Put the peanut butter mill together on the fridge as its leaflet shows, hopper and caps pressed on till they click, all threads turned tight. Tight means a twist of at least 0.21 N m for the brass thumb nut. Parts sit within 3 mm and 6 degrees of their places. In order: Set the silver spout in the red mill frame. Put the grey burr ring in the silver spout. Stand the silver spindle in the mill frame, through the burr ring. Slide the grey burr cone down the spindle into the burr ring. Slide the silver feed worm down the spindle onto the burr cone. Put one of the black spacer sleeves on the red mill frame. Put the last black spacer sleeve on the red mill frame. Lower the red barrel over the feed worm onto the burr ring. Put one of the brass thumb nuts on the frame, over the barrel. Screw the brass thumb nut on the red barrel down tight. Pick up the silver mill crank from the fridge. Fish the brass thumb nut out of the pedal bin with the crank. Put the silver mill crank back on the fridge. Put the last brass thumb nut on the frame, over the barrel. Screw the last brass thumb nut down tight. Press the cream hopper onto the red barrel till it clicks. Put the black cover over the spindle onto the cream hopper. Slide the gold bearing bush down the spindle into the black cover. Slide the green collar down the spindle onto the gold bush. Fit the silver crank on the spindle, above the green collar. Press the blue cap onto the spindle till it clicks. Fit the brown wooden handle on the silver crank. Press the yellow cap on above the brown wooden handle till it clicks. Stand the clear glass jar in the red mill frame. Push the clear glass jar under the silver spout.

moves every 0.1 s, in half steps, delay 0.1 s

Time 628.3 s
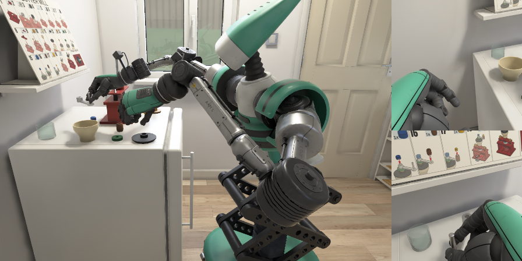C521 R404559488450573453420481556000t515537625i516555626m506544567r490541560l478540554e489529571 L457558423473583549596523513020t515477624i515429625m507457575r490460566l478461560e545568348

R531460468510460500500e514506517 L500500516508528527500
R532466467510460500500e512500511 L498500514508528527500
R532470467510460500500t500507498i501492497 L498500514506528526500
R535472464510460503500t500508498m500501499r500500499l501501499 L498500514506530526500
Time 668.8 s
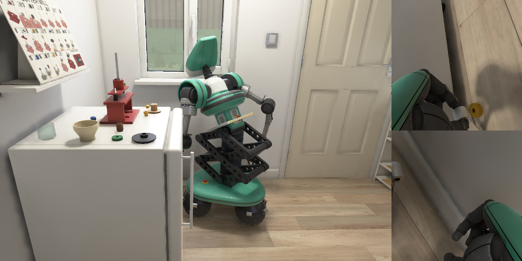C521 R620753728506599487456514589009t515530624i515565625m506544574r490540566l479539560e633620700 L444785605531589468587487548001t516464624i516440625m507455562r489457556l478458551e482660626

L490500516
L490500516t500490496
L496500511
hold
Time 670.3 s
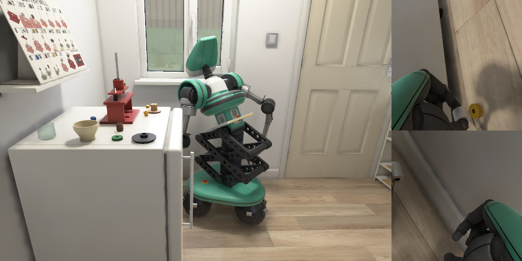C521 R621753728506599487456514589009t515530624i515565625m506544574r490540566l479539560e633620700 L442785609531589467587487547001t516464624i516440625m507455562r489457556l478458551e480660630

B500500456
B500500452
B500500458
L500500500 B500500475
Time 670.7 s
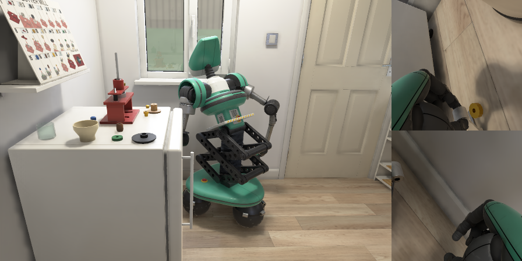C521 R629753720504599487467514593009t515530624i515565625m506544574r490540566l479539560e638620691 L437785624527589464592487536001t516464624i516440625m507455562r489457556l478458551e477660639

hold
hold
hold
hold
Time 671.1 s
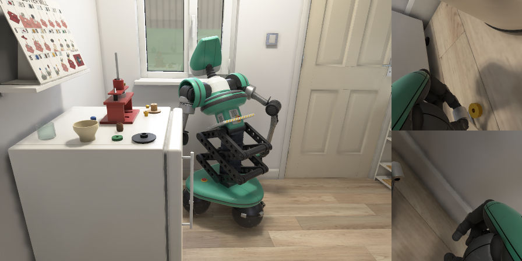C521 R630753719504599487469514594009t515530624i515565625m506544574r490540566l479539560e639620689 L437785626526589463593487535001t516464624i516440625m507455562r489457556l478458551e477660641

L502490499
L502478496
L502472493503496500500
L501472492504492502500
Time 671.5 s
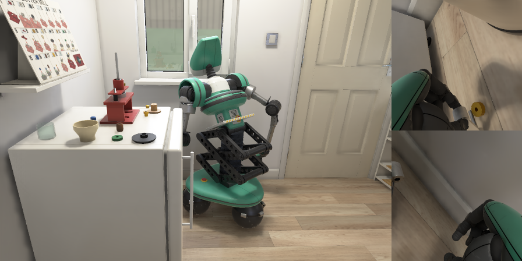C521 R630753719504599487469514594009t515530624i515565625m506544574r490540566l479539560e639620689 L437782626526589464593487536001t516464624i516440625m507455562r489457556l478458551e482659633

L500480490510484503500
L497488487515476506500
L496494485519470508500
L497494487519468508500
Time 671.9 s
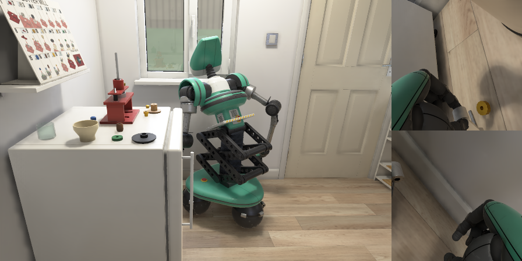C521 R630753719504599487469514594009t515530624i515565625m506544574r490540566l479539560e639620689 L436779624528593476587487548001t516464624i516440625m507455562r489457556l478458551e485658627

L497494487521466507500
L498494488522466508500
L499496486520466509500
L497496487519466508500
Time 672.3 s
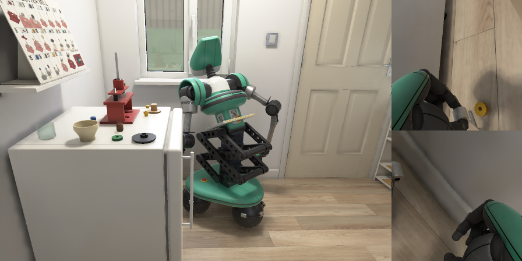C521 R630753719504599487469514594009t515530624i515565625m506544574r490540566l479539560e639620689 L436778622525597496574483565001t516464624i516440625m507455562r489457556l478458551e488657624

L497496487519466508500
L497494487521468507500
L499494486521468507500
L499496486519466508500
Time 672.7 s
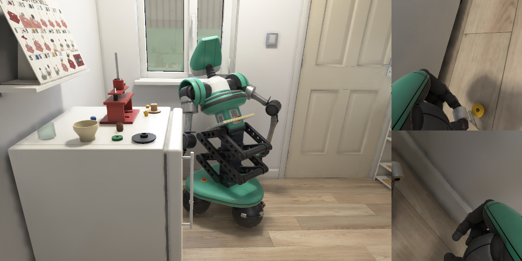C521 R630753719504599487469514594009t515530624i515565625m506544574r490540566l479539560e639620689 L435777620519597515559476577001t516464624i516440625m507455562r489457556l478458551e490656621

L498496488520466509500
L500496487520466509500
L500496487521466507500
L500496487521468507500
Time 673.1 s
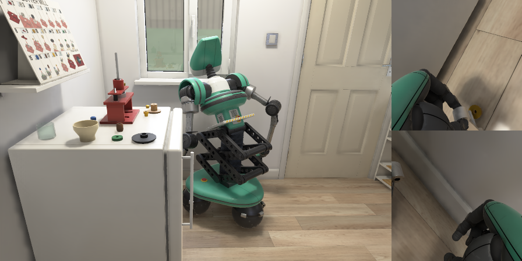C521 R630753719504599487469514594009t515530624i515565625m506544574r490540566l479539560e639620689 L435777618508595532540468586001t515464624i516440625m507455562r489457556l478458551e493656620

L500496487519470508500e502492483
L501496489516472508500e498490478
L499498493511482504500e496494485
L499500498506492501500
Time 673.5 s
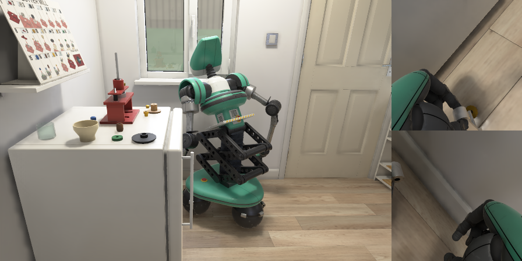C521 R630753719504599487469514594009t515530624i515565625m506544574r490540566l479539560e639620689 L434776616496590542526460588001t515464624i516440625m507455562r489457556l478458551e493654617

hold
L500498500
hold
hold
hold
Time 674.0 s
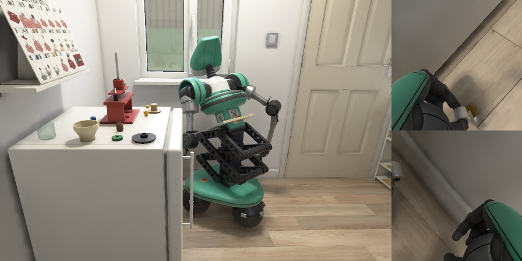C521 R630753719504599487469514594009t515530624i515565625m506544574r490540566l479539560e639620689 L434776616496590543525459588001t515464624i516440625m507455562r489457556l478458551e493654617

hold
L501500502
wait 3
L500504500
L500508500
L500510500
L500510500
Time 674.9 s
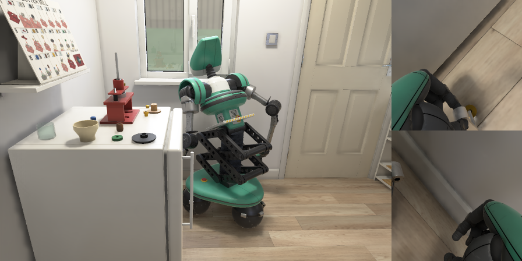C521 R630753719504599487469514594009t515530624i515565625m506544574r490540566l479539560e639620689 L434777616497590543525459588001t515464624i516440625m507455562r489457556l478458551e492655618

hold
hold
hold
hold
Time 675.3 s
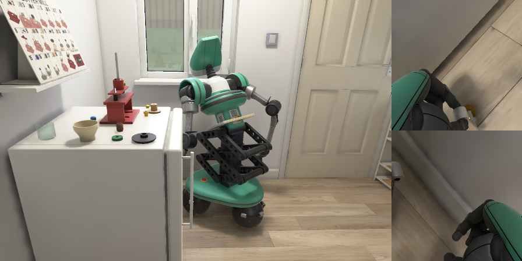C521 R630753719504599487469514594009t515530624i515565625m506544574r490540566l479539560e639620689 L434778616497590543526459588001t515464624i516440625m507455562r489457556l478458551e491655618

L500502500
L500504500
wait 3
L500502503
L501502504
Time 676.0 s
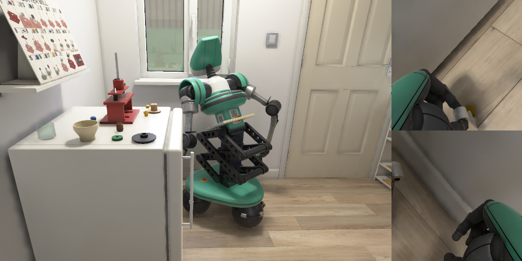C521 R630753719504599487469514594009t515530624i515565625m506544574r490540566l479539560e639620689 L434779616497590543526459588001t515464624i516441625m507455562r489457556l478458551e490655619

L502502506
L503500508
hold
hold
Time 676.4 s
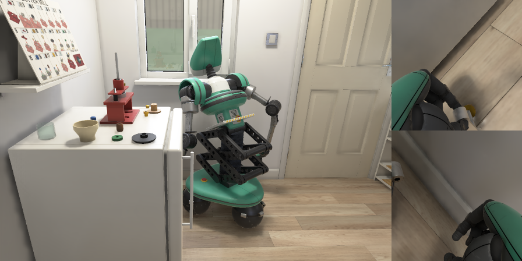C521 R630753719504599487469514594009t515530624i515565625m506544574r490540566l479539560e639620689 L435779618496590543526459588002t515465624i516441625m507455562r489457556l478458551e491656619

hold
hold
L501500502
L502500503
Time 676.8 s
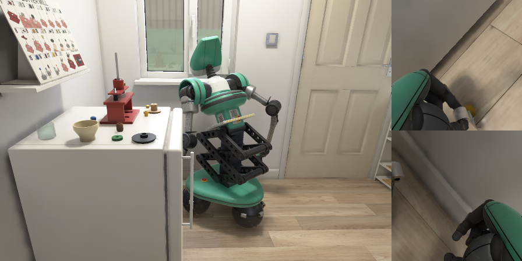C521 R630753719504599487469514594009t515530624i515565625m506544574r490540566l479539560e639620689 L435779618496590543526459588002t515465624i516441625m507455562r489457556l478458551e491656620

L502500506
L502498506
L501498507
L502498506
